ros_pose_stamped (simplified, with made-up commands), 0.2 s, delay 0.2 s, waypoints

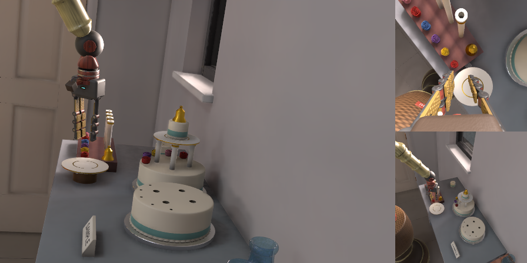R 456 -67 128, 9 6 -99, 57 -82 0, 35. Base. Camera -105 -1398 509, 58 78 -22, 81 -56 15
pose: {position: {x: 0.4560, y: -0.0671, z: 0.1281}, orientation: {x: -0.953, y: -0.297, z: -0.052, w: 0.014}}
gripper: {position: 0.0353}
base: {forward: 0.0000, left: 0.0000, turn_left: 0.000}

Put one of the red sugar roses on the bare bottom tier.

pose: {position: {x: 0.4746, y: -0.0374, z: 0.0946}, orientation: {x: -0.942, y: -0.327, z: -0.065, w: 0.023}}
base: {forward: -0.0004, left: -0.0003, turn_left: -0.001}
